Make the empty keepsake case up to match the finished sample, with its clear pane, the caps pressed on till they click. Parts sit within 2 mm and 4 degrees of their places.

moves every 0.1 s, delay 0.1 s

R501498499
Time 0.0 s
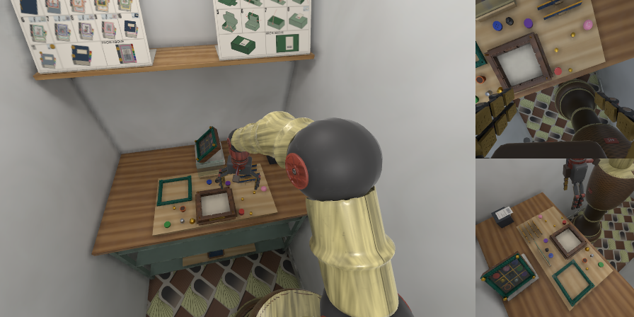C547 R503677369500600500599500488132e532546289

B503503500
B510509500
B519517500
B525522500
B525523500
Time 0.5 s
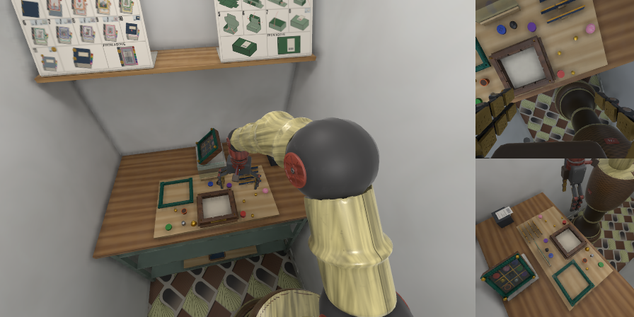C547 R502677371500600501599500488132e531546290

B520517500
B510509500
hold
hold
hold
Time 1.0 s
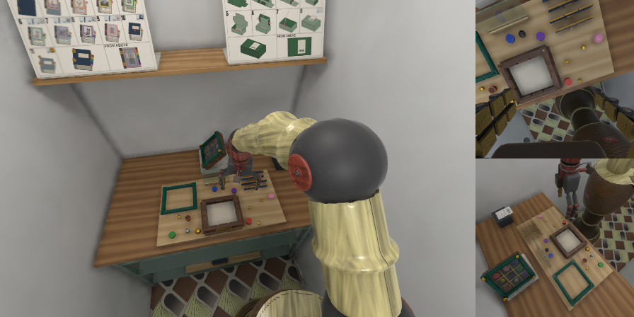C548 R504676368500600500599500488132e533545287

hold
hold
hold
hold
hold
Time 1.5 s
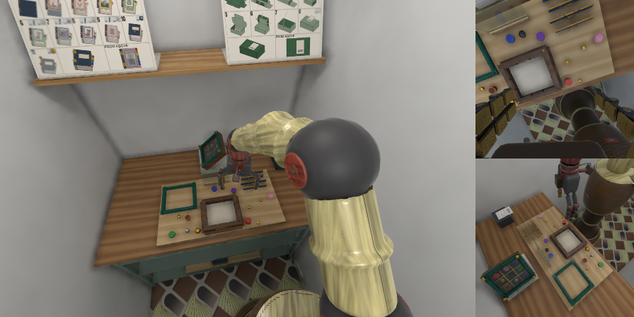C548 R503677369500600500599500488132e532546289

hold
hold
R494503497500499500460
R486508493500498500460
R473516487500496500460
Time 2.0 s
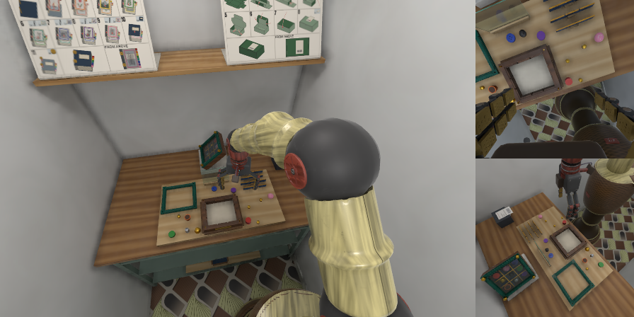C547 R501678369500600500599500489132e531546289

R463521483500494500500
R456526479500493500500
R454528479500493501460
R454528479500493501460
R454527480500493501460
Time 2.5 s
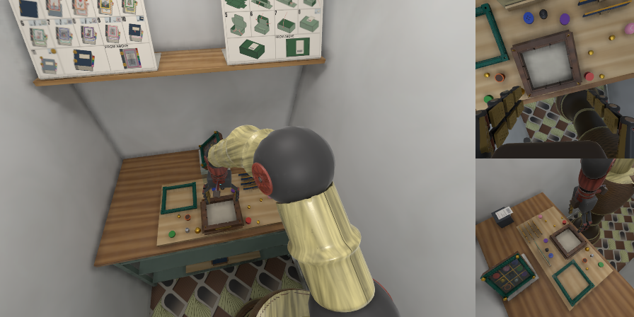C547 R482690361501600500600499499108e521551292

R454528479500493501460
R455529479500493502460
R457531480500493502460
R460534481500493501460
R469541485500495501460
